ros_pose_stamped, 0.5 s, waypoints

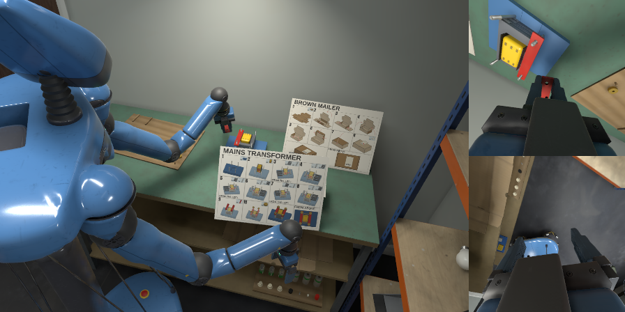R 590 -242 831, 0 0 -100, 0 -100 0, 94. L 633 435 989, 25 15 -96, -94 29 -20, 22. Base. Camera 140 -765 1936, 31 69 -65, 92 -38 4
right_pose: {position: {x: 0.5904, y: -0.2416, z: 0.8311}, orientation: {x: 1.000, y: 0.000, z: -0.001, w: 0.001}}
right_gripper: {position: 0.0940}
left_pose: {position: {x: 0.6329, y: 0.4347, z: 0.9886}, orientation: {x: -0.596, y: 0.789, z: -0.015, w: 0.146}}
left_gripper: {position: 0.0224}
base: {forward: 0.0000, left: 0.0000, turn_left: 0.000}

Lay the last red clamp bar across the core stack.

right_pose: {position: {x: 0.5901, y: -0.2417, z: 0.8312}, orientation: {x: 1.000, y: 0.000, z: 0.000, w: 0.000}}
left_pose: {position: {x: 0.7110, y: 0.3333, z: 0.9987}, orientation: {x: -0.469, y: 0.878, z: 0.013, w: 0.090}}
left_gripper: {position: 0.0004}
